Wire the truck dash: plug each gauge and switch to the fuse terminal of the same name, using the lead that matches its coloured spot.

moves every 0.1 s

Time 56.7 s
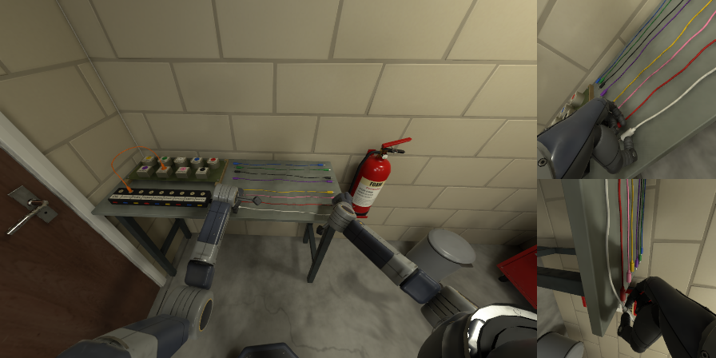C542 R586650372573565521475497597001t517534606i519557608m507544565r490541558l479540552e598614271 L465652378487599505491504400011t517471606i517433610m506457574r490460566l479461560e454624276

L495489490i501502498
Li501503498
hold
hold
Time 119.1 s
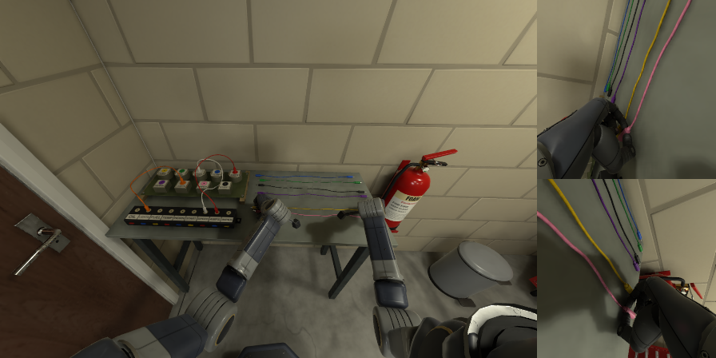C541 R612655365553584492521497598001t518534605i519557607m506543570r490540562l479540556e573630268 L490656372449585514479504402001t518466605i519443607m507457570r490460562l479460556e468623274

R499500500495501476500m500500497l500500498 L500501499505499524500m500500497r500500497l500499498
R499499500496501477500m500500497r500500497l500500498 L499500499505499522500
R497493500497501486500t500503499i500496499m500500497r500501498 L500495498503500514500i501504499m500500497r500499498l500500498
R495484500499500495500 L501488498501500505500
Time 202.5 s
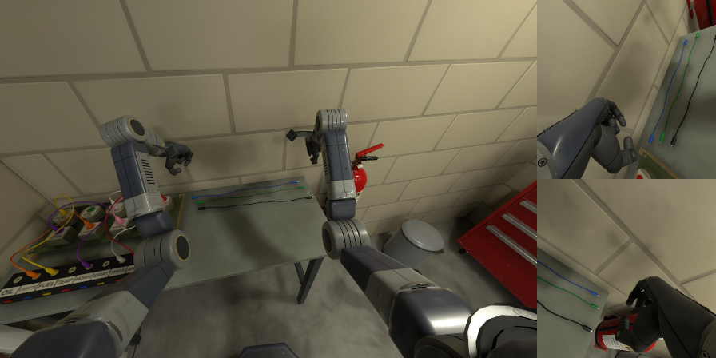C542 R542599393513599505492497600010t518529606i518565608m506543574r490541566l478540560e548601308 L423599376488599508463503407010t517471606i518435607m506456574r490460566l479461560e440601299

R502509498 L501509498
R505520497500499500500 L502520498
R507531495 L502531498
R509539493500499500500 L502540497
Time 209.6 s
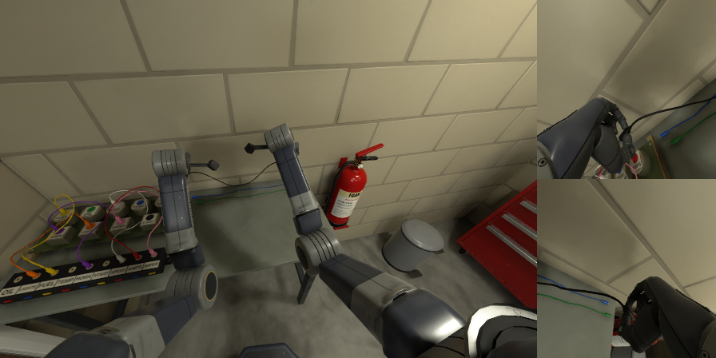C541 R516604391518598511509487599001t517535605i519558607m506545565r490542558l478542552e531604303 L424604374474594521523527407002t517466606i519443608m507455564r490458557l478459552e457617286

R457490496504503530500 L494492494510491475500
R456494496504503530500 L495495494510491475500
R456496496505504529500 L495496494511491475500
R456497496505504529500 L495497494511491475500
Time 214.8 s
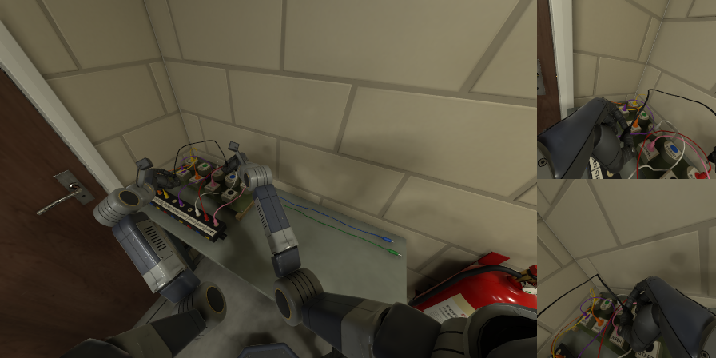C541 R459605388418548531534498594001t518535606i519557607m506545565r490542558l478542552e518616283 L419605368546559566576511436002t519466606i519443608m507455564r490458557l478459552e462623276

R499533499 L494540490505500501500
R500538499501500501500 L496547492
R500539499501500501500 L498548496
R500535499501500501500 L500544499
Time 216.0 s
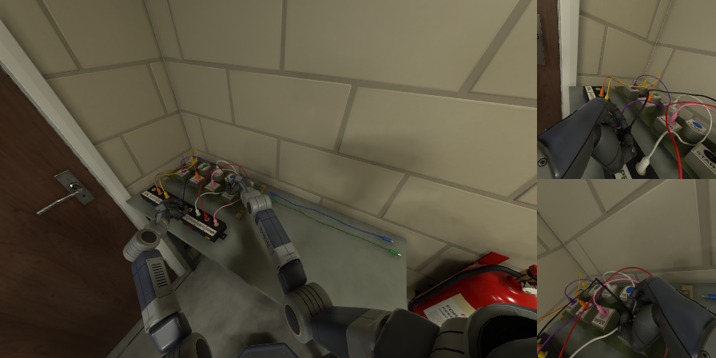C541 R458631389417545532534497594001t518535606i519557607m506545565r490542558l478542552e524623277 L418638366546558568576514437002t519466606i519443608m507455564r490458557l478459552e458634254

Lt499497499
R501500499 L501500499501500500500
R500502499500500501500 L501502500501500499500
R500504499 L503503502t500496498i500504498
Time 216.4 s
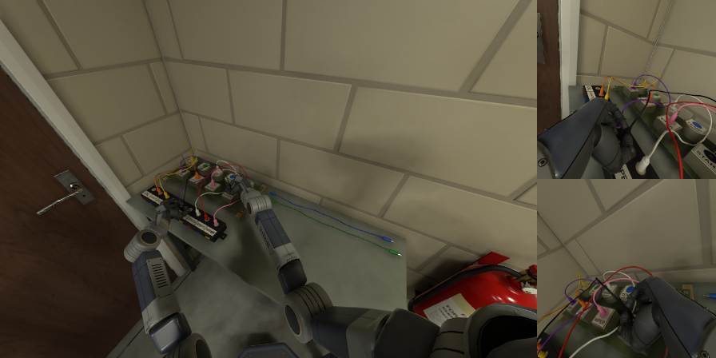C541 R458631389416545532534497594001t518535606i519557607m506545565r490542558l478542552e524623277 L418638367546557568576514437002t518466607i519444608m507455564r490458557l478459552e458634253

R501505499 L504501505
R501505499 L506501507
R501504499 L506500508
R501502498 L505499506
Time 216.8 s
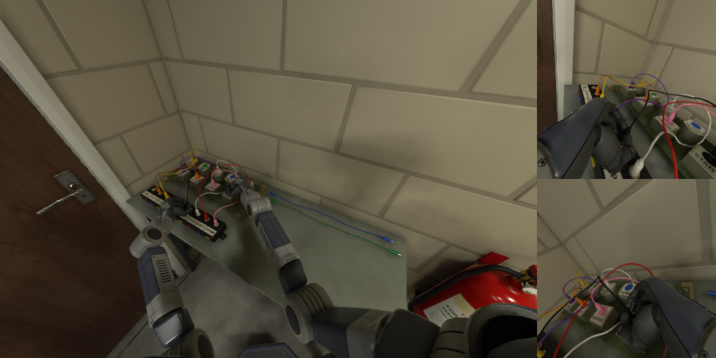C541 R458634389416545531534497594001t518535606i519557607m506545565r490542558l478542552e524623277 L420639370546557568576513437002t518466606i519444607m507455564r490458557l478459552e459633255

R501501498 L504499504
L503500502
hold
L500500499
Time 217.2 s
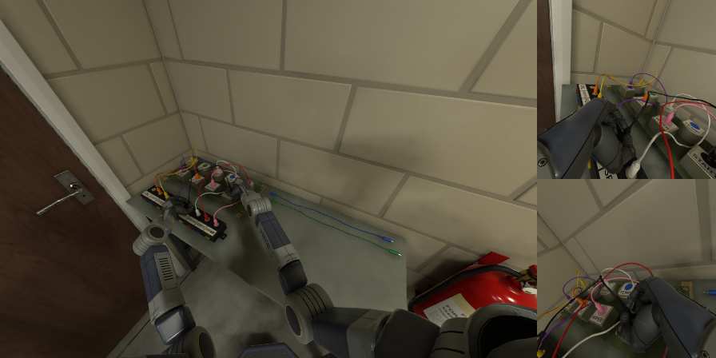C541 R458634388416545532534497594001t518535606i519557607m506545565r490542558l478542552e524623277 L420639371547557568576513437002t518466606i519444607m507455564r490458557l478459552e459633256

L500501499
L501502499
L501502499
L500502498
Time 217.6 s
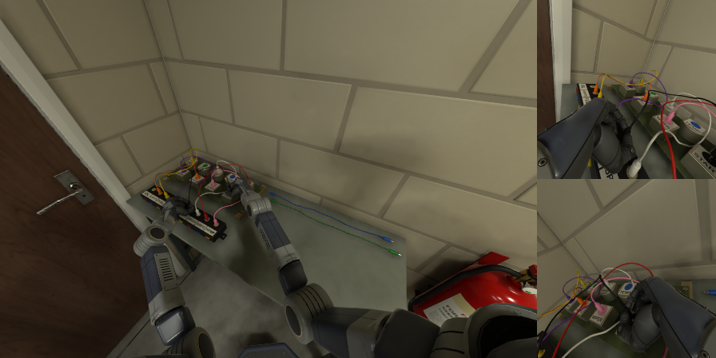C541 R458634388416545532534497594001t518535606i519557607m506545565r490542558l478542552e524623277 L420640371546557568576514437002t518466606i519444607m507455564r490458557l478459552e459633256

L499502497
L498501496
L498500496
L498500497
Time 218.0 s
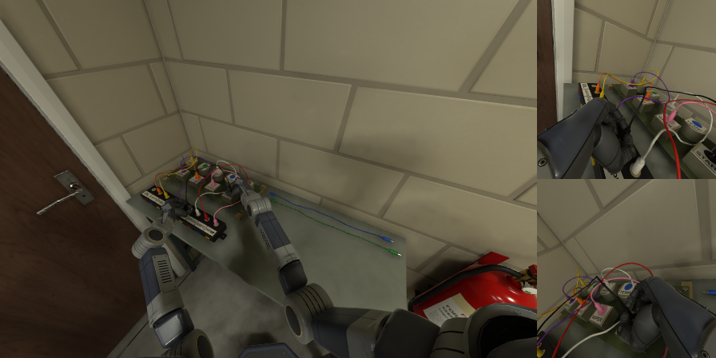C541 R458634388416545531534497594001t518535606i519557607m506545565r490542558l478542552e524623277 L419641370546557568576514437002t518466607i519444607m507455564r490458557l478459552e458633255

hold
hold
L501499499t499497498i500503499m500500501l501500501
Lt499497499m500501502r500500502l501501502
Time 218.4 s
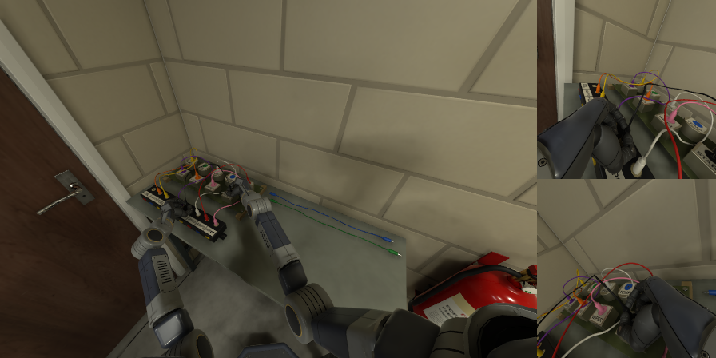C541 R458634388416545531534497594001t518535606i519557607m506545565r490542558l478542552e524623277 L419641370546557568576513437002t518466607i519444608m507455564r490458557l479459552e458633255

Lm500501503r500501502
Lr500501502l500501502
Lm500500502
hold
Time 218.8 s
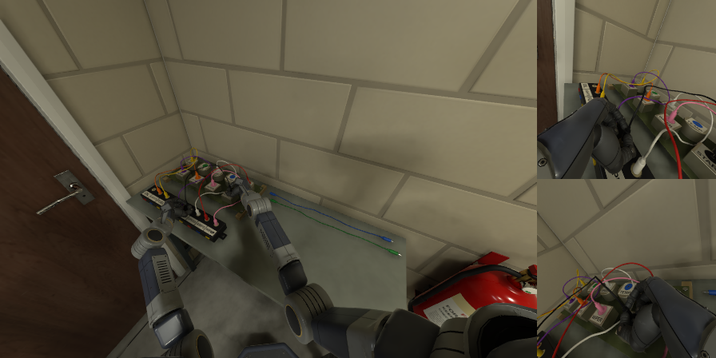C541 R458634388416545531534497594001t518535606i519557607m506545565r490542558l478542552e524623277 L419641370546557568576513437002t518467607i519443608m507456567r490459560l478460554e458633255

R501500499t500507496i501493497 L500500499t500495497i501505498
R501501500t501512493i502489494 L500501499500500501500t500493496i501506497m500500498r500499499l500499499
R500502500t501514493i502487493m500500499r500501499 L500502499499500501500m500500497r500499498l500499498
R500502499t501514493l500500499 L501502499498500501500t500492496i501507496r500499497
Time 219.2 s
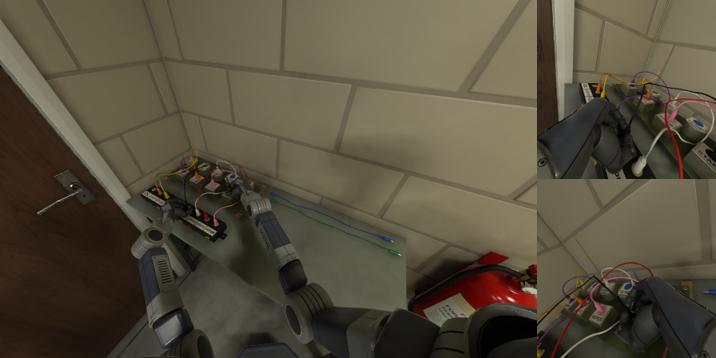C541 R457634389416545531534497594001t519535606i521557608m506545564r490542557l478542552e524623277 L419641370546558568576514437001t519466607i519444608m507456565r490458558l478459553e458633255

R501502499t500512493m500500498 L500502500t500491495i502508496m500499498l500499498
R501503500t500514492i500487492r500501499 L500502500499499501500t500489494i502509495m500499498
R501504500 L501503500499499502500t500488493i502511494r500499499
R501504500499500500500i500487492 L500503499499500502500t500486493i502512493
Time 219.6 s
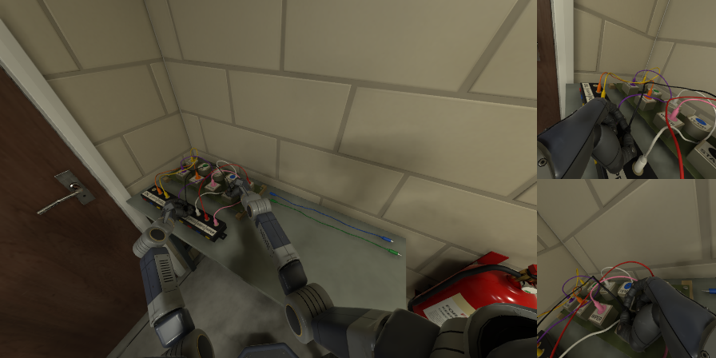C541 R457635389416545531534497594000t519535606i522556607m506545563r490543556l478542551e524623277 L419642370544560567576514437002t519466607i519444607m507455563r490457557l478458552e459633256

L500502499499500501500t500485492i502513493
R501502500
hold
hold
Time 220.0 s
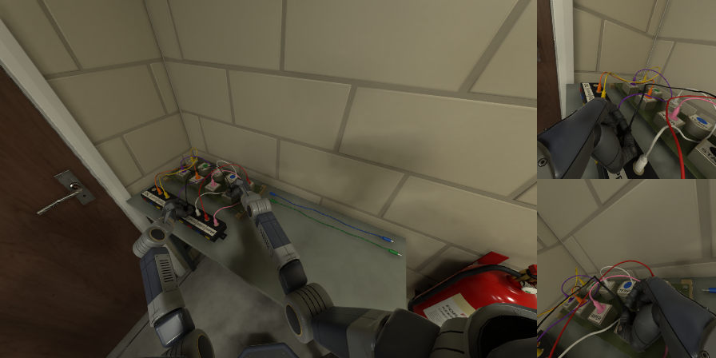C541 R457636389416545531534498594000t518535606i520556608m506545563r490543556l478542551e524623277 L419642370544560567576514437002t520466607i519444608m507455563r490457556l478458551e459633256

hold
hold
hold
hold
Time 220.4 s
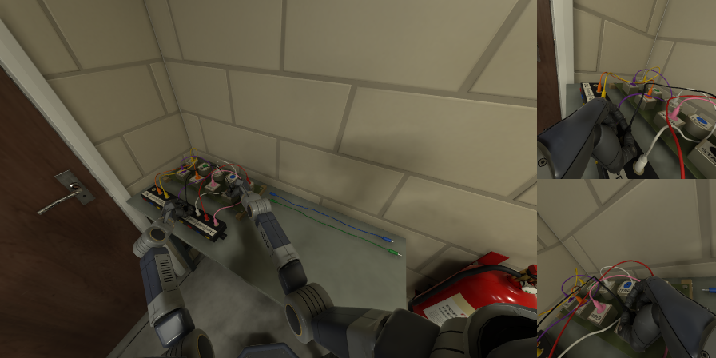C541 R457636389416545531534498594000t518535606i520556608m506545563r490543556l478542551e524623277 L419642370544560567576514437002t520466607i519444608m507455563r490457556l478458551e459633256

hold
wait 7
R501500499 L500500499t499488493i502510494
R501498499t501510495i501490494m500500502r500499501l501499501 L501498499t500496498i501504498e504499503
R500495499499500497500t500502498i499499497m500499507r500499504l501498503 L501495499498500498500t500501500i500499500
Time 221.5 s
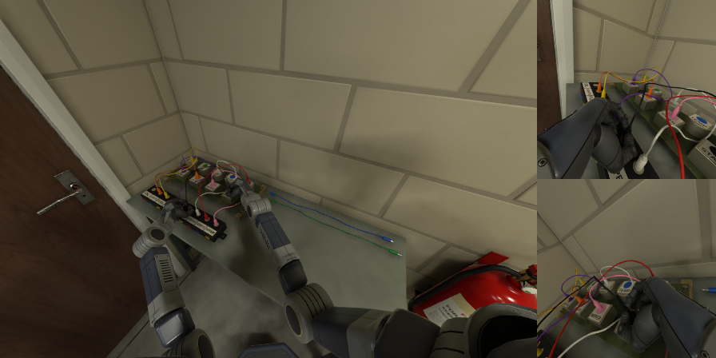C541 R458635389416545531534498594000t518535606i520556608m506545563r490543556l478541551e524623277 L419642370544561566576514437002t520466607i522445608m507455563r490457556l478458551e459633256

R500491499497500493500t499497501i498505500m500499507r500498505l501498505 L501491500497500497500t500502500i498498500
R501488500496500492500t499496501i497506500m500500506r500498508 L502489500496500496500t500504500i499497500
R501488499497500492500t500496501i498506501m500500506l500499503 L502489499495500496500t500504500i499497500
R501492498496500491500t500498500i499503500 L502490499495500497500t500501500i499495500m500501503r500501502l500501502
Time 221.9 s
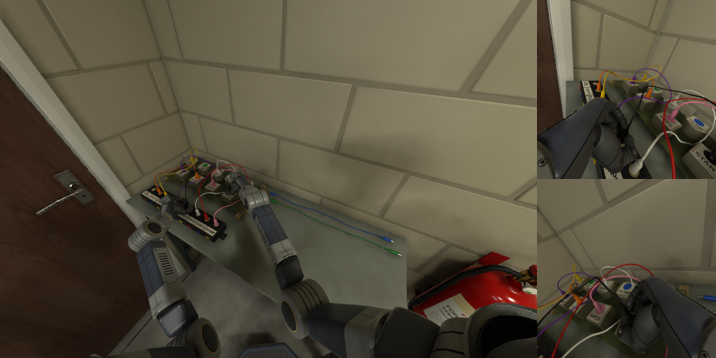C541 R458632388422556528534499594006t517532607i518562608m506544571r490540564l479539557e521621278 L420639370547562562577505436007t519470607i520441608m507455563r490457556l478458551e461631261

R500492499496500492500i500501500m500500502l500500502 L502491499496500497500t499499500i499496500m500501507r500502504l500501503
R500494500498500495500i500499500m500500501 Li499498500m500502507r500504505l501502505
Rl500500502 L500498499499500499500m500500506r500501505l501501503
L501499499t499499500m500500505r500500504l500500503
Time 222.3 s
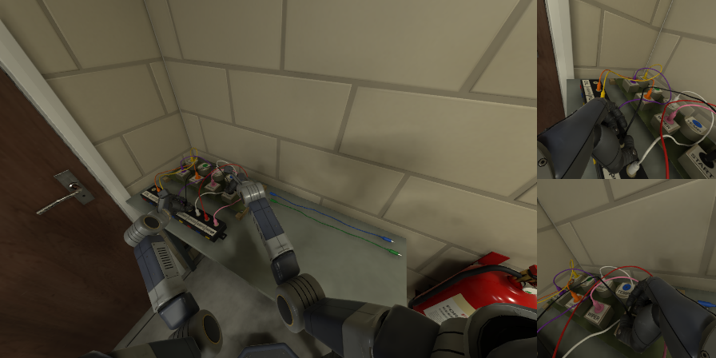C541 R458631388427563526534500594007t517531607i518563608m506544574r490540566l478539558e519619280 L420637369549563560577500436007t519469607i518438608m507457570r490460562l478460556e461630264

Lr500499503l500500502
Lr500500502
Lr500500502
Ll500500501
Rt500504500i500496500 Lt499496500i500505500r500500501l501501502
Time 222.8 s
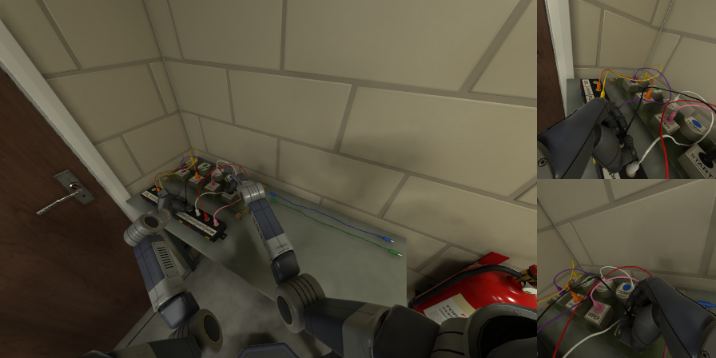C541 R458631388427563526534500594007t517531607i518563608m507543574r490540566l478539559e519619280 L420637370550563560577500436006t518469607i518438608m507457574r490459565l478460558e461630264

R501500499t500505500i501495500 L501501501t499495500
R501501500i501495500 L501503502i501505500
Ri501495500 Li501506500
Ri500495500 L500500500t501499499
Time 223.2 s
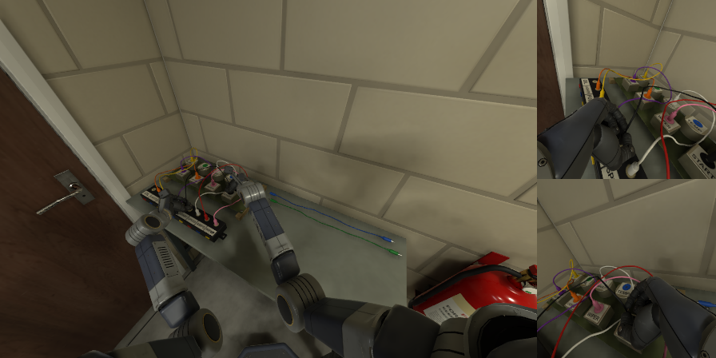C541 R458631389427563526534500594000t517536607i519557608m507543574r490540566l478539559e519619280 L420638370550563560577500436000t517464607i519444608m507457574r490459566l479461560e461630264

R501500499t500501500i500495500 L500500499t500499499i500505499
R501501499t500502500i500495500 L501501498t500502500i500505499
R501503499t500503500i501495499 L501502498t500502500i501505499
R501505498t500499499i501495498 L501504498t500500499i500501499
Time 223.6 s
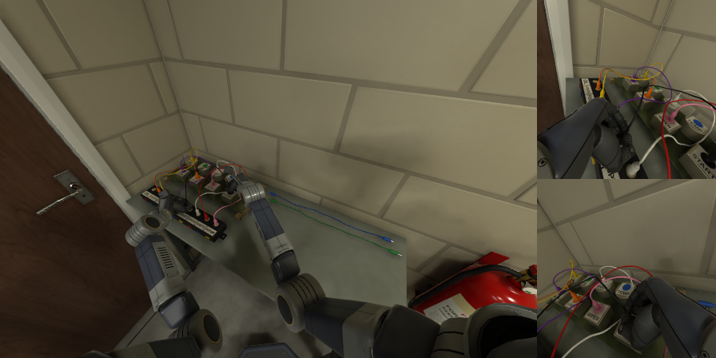C541 R458631389427563527534500594000t518536607i519553609m507543574r490540566l478539559e519619281 L420638370550563560577500436000t517465607i519448608m507457574r490459566l479461560e461630264

R501508498t500502498i501497498 L500507498t501495498i501503498m499500499r500500499l500500499
R501511498t500506497i501494497m500500497r500500498l501501498 L501510498t501491497i501505497m500500497r500500497l500500497
R501513499t500510496i501493495r500500497 L500512498t500490496i501507496
R501516499i501492495m500500497l501501497 L501514499m500500497r500500497l501500497
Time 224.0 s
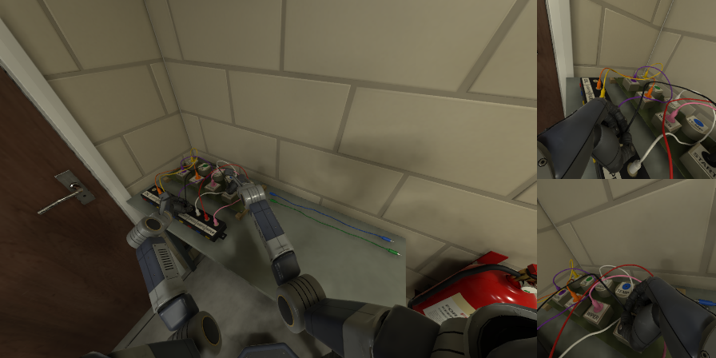C541 R458632389426562527534499594000t519537606i519551608m507544572r490540564l479539558e519619281 L419639371549562561577501437000t518464605i520449606m507457571r490459563l479461557e461630264

R501518499m500500497r500500497 L500516499t500492497m500500497r500500497l501499497
R501520499m500500497r500500497l500500498 L500518499m500500497
Rm500500497l500500498 Lm500500497r500500497l500500498
Ri498493496m500500497r500500497l500500498 Lm500500497r499500497l500500498
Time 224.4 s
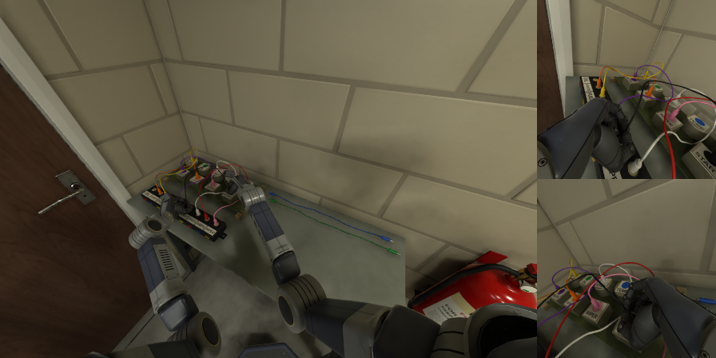C541 R457634390426561528534498594000t520538605i523551607m507544569r491540561l479540555e519619282 L419641371549562561577501437000t518463605i521448606m507457568r491460560l479460554e460631264

hold
Rm500500497r500501497l500501498 Lm500500497r500499497l500499498
Ri497493497m500500497l500501498
Rm500500497l500501498
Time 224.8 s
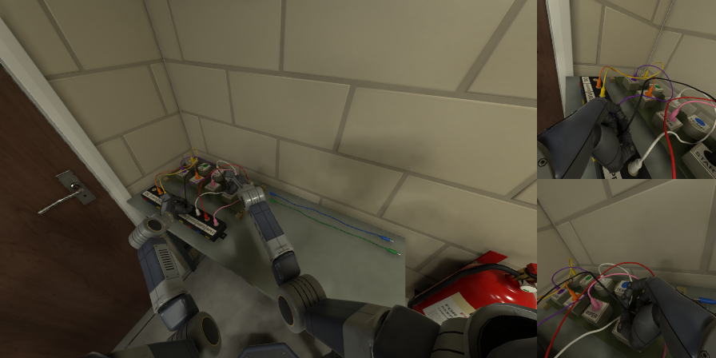C541 R457634390426561528534498594000t520538605i524551607m507544565r491541558l479541553e519619282 L419641371549562561577501437000t518463605i521448606m506456565r490459557l479460552e460631264

R501513499t499507497r499501499 L500512498i500507498m500499499r500499499l500499499
R501507499499500499500t499504499i498497498m500500501r499500501l500500501 L500507498499500500500t500496499i499503499m500500501r499500501l500500501
R501501499500500500500t498497502i497506500m500500506r500500504l500500503 L500500498500500500500t499503502i497495501m500500506r500501503l501501505
R502499498t498492502i496512500r500499508l501498507 L500498498t499508502i496488501r500501508l500501505
